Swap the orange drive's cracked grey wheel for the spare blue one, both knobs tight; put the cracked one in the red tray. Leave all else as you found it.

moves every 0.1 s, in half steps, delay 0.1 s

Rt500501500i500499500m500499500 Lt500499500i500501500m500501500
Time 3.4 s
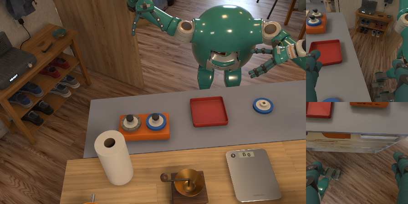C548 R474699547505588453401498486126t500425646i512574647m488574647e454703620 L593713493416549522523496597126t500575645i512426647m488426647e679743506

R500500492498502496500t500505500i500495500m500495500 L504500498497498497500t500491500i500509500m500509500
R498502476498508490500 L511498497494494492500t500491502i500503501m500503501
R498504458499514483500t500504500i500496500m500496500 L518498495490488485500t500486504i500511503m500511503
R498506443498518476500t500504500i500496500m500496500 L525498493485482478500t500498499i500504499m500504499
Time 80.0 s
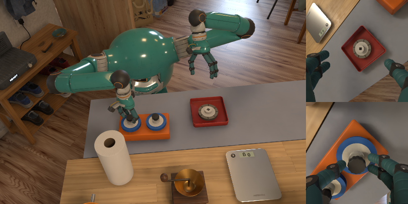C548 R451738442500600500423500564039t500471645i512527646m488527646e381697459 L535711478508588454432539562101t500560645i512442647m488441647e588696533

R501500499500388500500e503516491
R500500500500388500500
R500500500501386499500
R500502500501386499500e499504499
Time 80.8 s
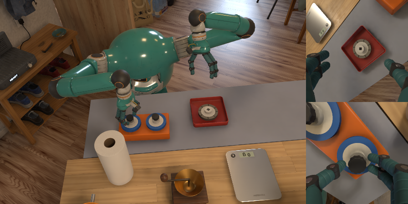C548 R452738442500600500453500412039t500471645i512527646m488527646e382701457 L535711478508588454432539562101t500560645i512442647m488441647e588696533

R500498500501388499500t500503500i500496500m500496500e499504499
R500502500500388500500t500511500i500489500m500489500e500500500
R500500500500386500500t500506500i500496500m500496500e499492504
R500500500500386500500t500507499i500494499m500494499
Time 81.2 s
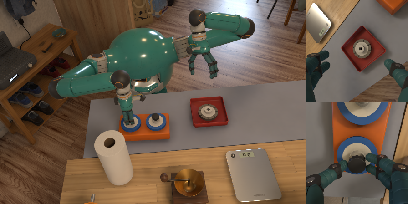C548 R452738442500600500535500406027t500477645i512521647m488521647e382701457 L535711478508588454432539562101t500560645i512442647m488441647e588696533

R499500499501396499500t500515494i500489496m500489496e501508496
R501500499501438499500t500526488i500481492m500481492
R501500499500490500500t500526487i500481492m500481492
R500500500499534501500t500527487i500480492m500480492
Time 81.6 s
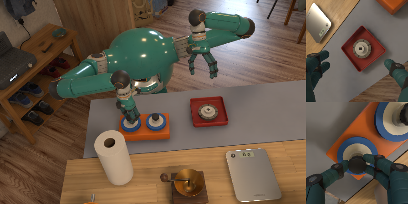C548 R451738442500600500572500431022t500479644i512518645m488518645e382703456 L534711478508588454432539562101t500560645i512442647m488441647e588696533

R501498499500562500500
R501498499500588500500
R500498497500604500500e496482510
R499498499499612501500
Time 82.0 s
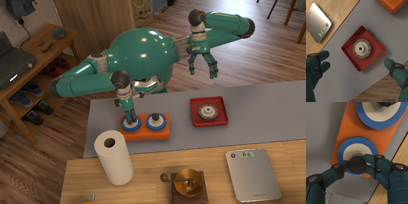C548 R452738442500600501522501402022t500479644i512518645m488518645e382700457 L535711478508588454432539562101t500560645i512442647m488441647e588696533

R499498499499616501500
R499498499499616501500e498480511
R499500499500614500500
R499500499500614500500
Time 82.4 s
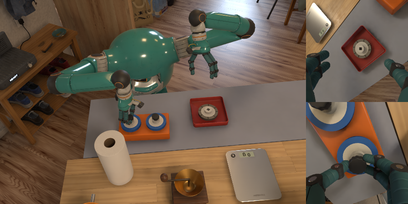C548 R452738442500600500442500418022t500480644i512518645m488518645e381697459 L535711478508588454432539562101t500560645i512442647m488441647e588696533

R499498499499614501500e499478513
R499500499499614501500
R499500499499614501500
R497498500500616500500
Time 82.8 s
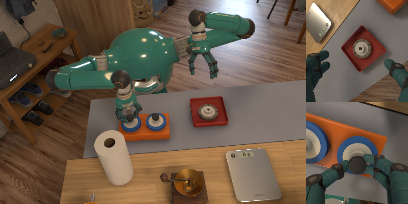C548 R452738442500600500401500488022t500480644i512518645m488518645e381693461 L535711478508588454432539562101t500560645i512442647m488441647e588696533

R497500500500614500500
R497500500500614500500
R497500500500614503500e502478513
R497500500500612503500
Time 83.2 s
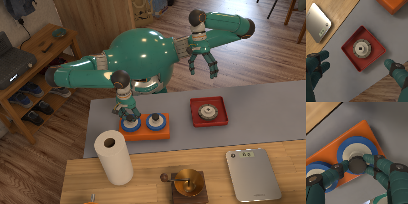C548 R452738442501600500418501558022t500479644i512518645m488518645e381691463 L535711478508588454432539562101t500560645i512442647m488441647e588696533

R499500501500612500500e500492506
R499500501500614500500e499504499
R499500501500614500500
R499500501500614503500e503502497
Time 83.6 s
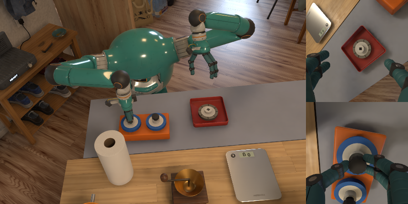C548 R452738442500600500488500599022t500480644i512518645m488518645e381689464 L535711478508588454432539562101t500560645i512442647m488441647e588696533

R499500501501614501500
R500500500500614500500e500500500
R500500500499612501500
R500500500500614500500
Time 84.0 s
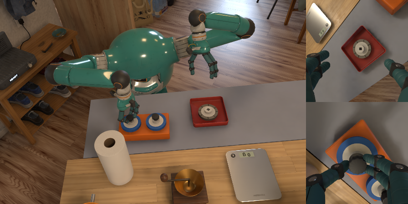C548 R451738442500600500566500576022t500480644i512518645m488518645e381688464 L535711478508588454432539562101t500560645i512442647m488441647e588696533

R500500500500606500500
R500500500500566500500
R500500500500526500500
hold
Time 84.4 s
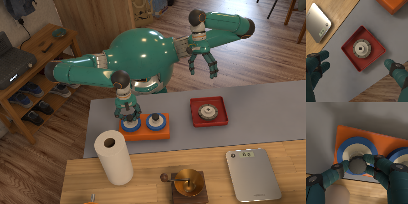C548 R451738442500600500597500524022t500480644i512518645m488518645e382686466 L535711478508588454432539562101t500560645i512442647m488441647e588696533

hold
R500498500500502500500t500520492i500485495m500485495
R500498500500506500500t500507498i500495499m500495499
R501498499500502500500t500499500i500501500m500501500
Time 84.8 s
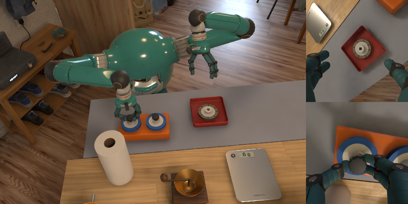C548 R451738442500600500598500522023t500479644i512519646m488519646e381686466 L535711478508588454432539562101t500560645i512442647m488441647e588696533

R501498499500492500500t500498500i500502500m500502500
R500500500500460500500t500497500i500503500m500503500
R500500500500428500500t500497500i500503500m500504500
R500500500500404500500
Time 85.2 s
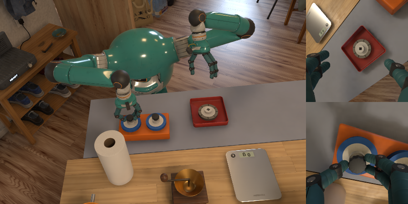C548 R452738442500600500588500548030t500475645i512522646m488522646e381688465 L535711478508588454432539562101t500560645i512442647m488441647e588696533

R500500500500392500500t500498500i500503500m500503500
R500502500500388500500t500498500i500504500m500503500
R500502500500388500500e498516490
R500500500501388499500t500498501m500502501
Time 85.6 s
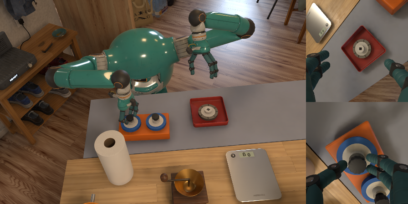C548 R451738442500600500526500597036t500473645i512526646m488526646e381692462 L535711478508588454432539562101t500560645i512442647m488441647e588696533

R500498500500388500500
R500500500500386500500
R500500500500386500500e501516490
R500500500501388499500
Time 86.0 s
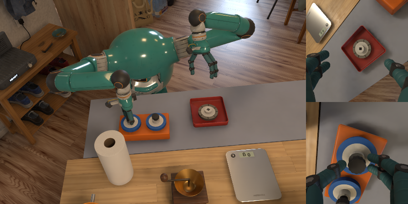C548 R451738442500600500446500584038t500472646i512527646m488527647e381696460 L535711478508588454432539562101t500560645i512442647m488441647e588696533

R501500501501388499500
R500502500500386500500e503516491
R500500500500386500500
R500500500500386500500
